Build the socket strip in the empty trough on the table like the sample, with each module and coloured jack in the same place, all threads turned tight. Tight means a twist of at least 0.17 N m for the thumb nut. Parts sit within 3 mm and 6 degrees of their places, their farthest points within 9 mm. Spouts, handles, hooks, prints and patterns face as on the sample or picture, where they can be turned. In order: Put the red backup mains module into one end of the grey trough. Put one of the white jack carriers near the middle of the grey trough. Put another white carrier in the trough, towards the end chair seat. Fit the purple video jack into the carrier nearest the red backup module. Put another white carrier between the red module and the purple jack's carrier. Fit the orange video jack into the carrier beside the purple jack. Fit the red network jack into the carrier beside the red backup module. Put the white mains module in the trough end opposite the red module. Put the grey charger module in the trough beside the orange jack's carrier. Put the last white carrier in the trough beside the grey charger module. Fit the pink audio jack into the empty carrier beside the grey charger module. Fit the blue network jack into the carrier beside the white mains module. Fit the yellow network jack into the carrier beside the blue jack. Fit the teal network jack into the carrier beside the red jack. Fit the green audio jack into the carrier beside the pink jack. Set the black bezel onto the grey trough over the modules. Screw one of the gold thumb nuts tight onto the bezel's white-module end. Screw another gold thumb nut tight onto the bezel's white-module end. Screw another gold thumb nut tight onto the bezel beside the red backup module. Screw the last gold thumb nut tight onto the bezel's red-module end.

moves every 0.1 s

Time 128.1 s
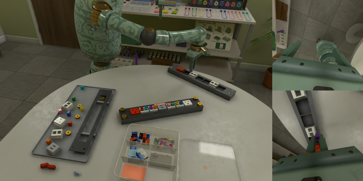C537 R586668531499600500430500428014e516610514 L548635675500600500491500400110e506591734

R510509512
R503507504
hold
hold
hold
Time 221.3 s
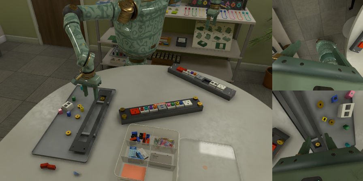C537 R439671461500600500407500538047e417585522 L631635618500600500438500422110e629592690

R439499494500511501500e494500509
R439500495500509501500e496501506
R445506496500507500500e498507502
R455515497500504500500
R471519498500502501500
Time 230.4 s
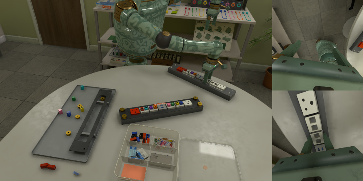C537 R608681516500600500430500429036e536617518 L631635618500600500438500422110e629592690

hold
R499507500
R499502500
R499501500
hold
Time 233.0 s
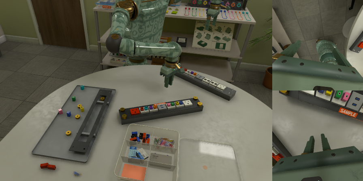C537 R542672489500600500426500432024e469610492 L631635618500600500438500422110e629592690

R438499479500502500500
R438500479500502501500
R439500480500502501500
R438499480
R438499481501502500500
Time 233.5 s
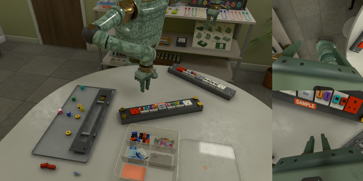C537 R509672477500600500424500435024e441600500 L631635618500600500438500422110e629592690

R438499481
R438499481500502501500
R438499482500502501500
R438500483500502500500
R437500483500502500500e481487520
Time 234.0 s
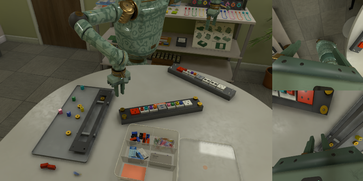C537 R475672467500600501422500438024e426589512 L631635618500600500438500422110e629592690

R437499483500502500500e484490518
R438499484500502501500e488492515
R437499485500502501500e491494512
R438499485e493498509
R437499485499502500500
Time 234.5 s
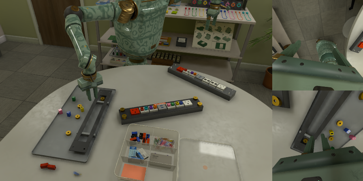C537 R441672458500600501420501440024e419585520 L631635618500600500438500422110e629592690

R437500485
R437500486500501501500
R439501487500501501500
R448510489
R460519492500501500500
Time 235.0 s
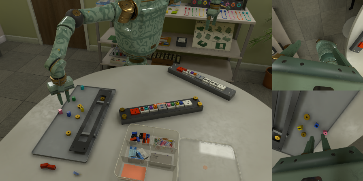C537 R409674451500600500418501442024e421590516 L631635618500600500438500422110e629592690

R477521495
R492517497
R499510499
hold
R500501500
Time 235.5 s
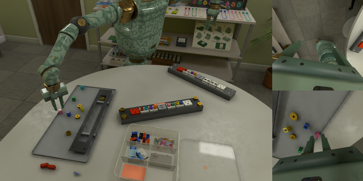C537 R403681449500600500418500443024e426596511 L631635618500600500438500422110e629592690

hold
hold
hold
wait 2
R500503502
R501507502499501501500
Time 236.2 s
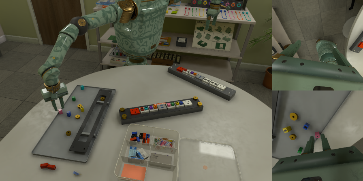C537 R403681450500600500418500443024e427596511 L631635618500600500438500422110e629592690

R501509502
R500509501
R500506500
hold
hold
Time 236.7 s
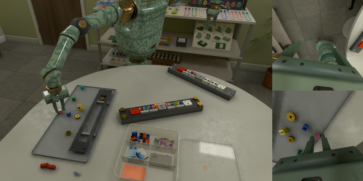C537 R403685450499600500417499444024e427597510 L631635618500600500438500422110e629592690

R500499500500500500483
hold
hold
hold
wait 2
R500490501
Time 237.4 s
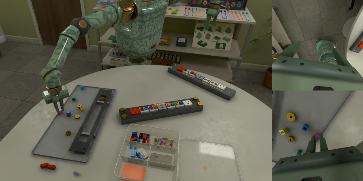C537 R403685450499600500417499444014e427597510 L631635618500600500438500422110e629592690

R502479501
R508466502500500499500
R518458503e482479521
R535465507
R551480510500499500500
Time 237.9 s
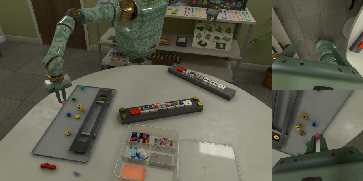C537 R411669452500600499417499444014e419587519 L631635618500600500438500422110e629592690

R560492512
R562498513501499499500
R562500515501498499500e500498501
R562501516
R561500516500498499500
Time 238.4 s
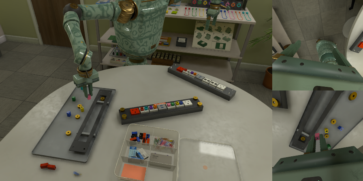C537 R443666459499600499419499441014e419583521 L631635618500600500438500422110e629592690

R561501516
R561500516501498499500
R561500516501498500500
R559500517500498500500
R560500518500498499500
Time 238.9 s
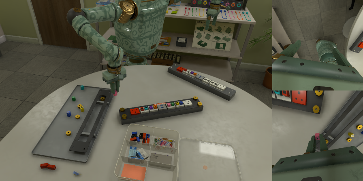C537 R476666467499600500421499439014e425587513 L631635618500600500438500422110e629592690

R560500518500498499500
R559500518500498500500
R558500519500498500500
R558499519500498499500
R559499520500498499500e539523479
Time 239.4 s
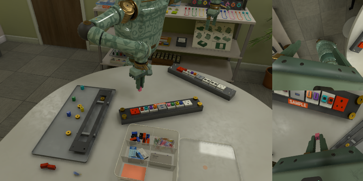C537 R508666477500600500423499436014e440600501 L631635618500600500438500422110e629592690

R559500520500498499500e546521480
R559499520500498500500e548520483
R558500521500498500500e552518486
R558500522500498499500
R558499523500498499500
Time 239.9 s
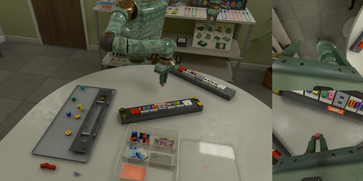C537 R540666489500600500426500433014e468610492 L631635618500600500438500422110e629592690

R557499523500498499500
R557499523500498500500
R557499524500498499500
R557499525500498499500
R557500525500498499500
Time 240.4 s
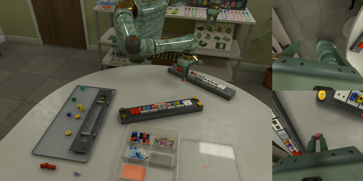C537 R571666502500600501428500430014e499614494 L631635618500600500438500422110e629592690

R556500525499498499500
R556499525
R554500525500499499500
R547505523500499499500
R537512518
